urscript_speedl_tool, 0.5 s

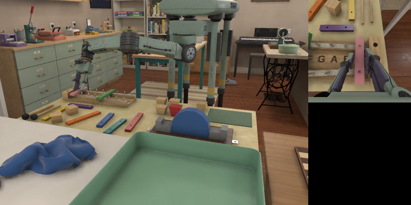R -431 408 1396, -19 82 -53, -94 0 34, 30. Base. Camera 471, 0 34 94, 100 0 0

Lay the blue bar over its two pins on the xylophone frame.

speedl(in_tool([0.090, -0.072, -0.050, 0.02, -0.01, -0.03]), a=5)
rq_move(184)
set_base([0.000, 0.000, 0.000])
